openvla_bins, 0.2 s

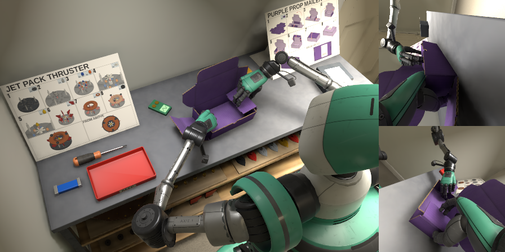R 224 -105 1307, -25 57 79, -82 31 -48, 50, tips 15 17 124, 24 84 126, 7 81 124, -10 41 62, -21 39 56. L 46 -12 1292, -34 -11 94, -88 39 -27, 0, tips 14 -40 124, 23 -52 124, 6 -51 125, -10 -43 56, -22 -42 51. Base. Camera 1035, 1 -61 -79

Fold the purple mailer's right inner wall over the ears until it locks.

130 132 135 136 141 121 78 128 130 127 128 125 127 128 125 128 128 128 128 128 129 127 128 128 128 121 131 125 0 128 128 128 128 128 128 128 128 128 128 128 128 128 128 128 128 128 128
